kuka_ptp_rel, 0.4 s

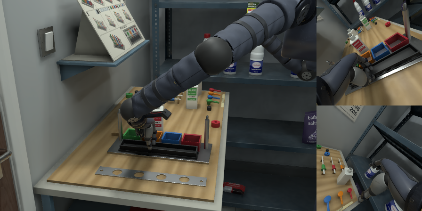R joints 11 13 -20 126 -19 -81 34, 539 -200 268, 41 -11 -91, 88 -23 42, 96, tips 15 -12 123, 21 106 124, 4 106 125, -13 107 122, -28 104 102. L joints 21 73 -55 67 143 -54 -103, 403 475 57, 1 -15 -99, -52 84 -13, 13, tips 15 -32 124, 24 -61 125, 6 -61 125, -10 -39 64, -21 -39 58. Torso joints 845. Base. Camera -342 1260 610, 63 -70 -35, -75 -67 -1

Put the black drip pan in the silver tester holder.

L: PTP_REL {A1 -0.04, A2 0.53, A3 0.12, A4 0.81, A5 -0.02, A6 0.18, A7 0.45}
L: GRIP(14.0)
L: SET_ring({ring_x 0.1, ring_y -1.4, ring_z 1.6})
